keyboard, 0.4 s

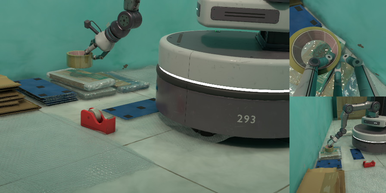R -187 356 1730, -64 64 42, 55 0 84, 4, tips 0 -13 122, 5 3 119, -6 3 120. Camera 478, 1 28 96, 100 -5 0

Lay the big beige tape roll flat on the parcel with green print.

> f3 w1 x1 thumb 0 0 -1 index 1 0 0 middle -1 -1 1
